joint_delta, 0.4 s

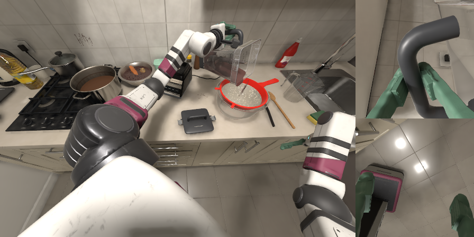R joints 53 7 63 12 -113 13, 565 -211 89, 0 0 -100, 0 -100 0, 100. L joints 48 40 76 -145 37 -67, 714 294 374, 100 -5 -4, -5 -33 -94, 10. Torso joints 855. Camera 107 51 582, 42 39 -82, 68 -73 0

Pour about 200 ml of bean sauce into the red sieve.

R494501515501493501500 L499496524477518503491
